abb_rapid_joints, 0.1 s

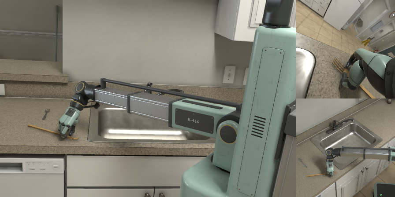R joints 3 84 194 194 38 -89 -116, 824 70 917, 18 6 -98, -29 96 0, 8, tips 19 30 108, 18 61 109, 6 44 65, -10 41 57. Torso joints 691. Camera -298 988 1600, 56 -76 -31, -79 -61 8
MoveAbsJ [3.2,84.0,194.1,194.1,38.3,-88.9,-116.3], vmax, fine, tool0;
g_MoveTo 7.7;
Set_thumb [19.0,29.8,107.9];
Set_index [17.8,61.2,108.7];
Set_middle [6.3,43.7,65.2];
Set_ring [-10.2,41.3,57.5];
Set_torso [691.3];

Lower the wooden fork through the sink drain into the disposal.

MoveAbsJ [3.3,85.6,193.5,193.5,38.2,-88.8,-106.2], vmax, fine, tool0;
g_MoveTo 0.0;
Set_thumb [20.6,55.4,91.7];
Set_index [23.7,36.7,90.8];
Set_middle [6.3,44.7,62.7];
Set_ring [-10.2,41.8,56.6];
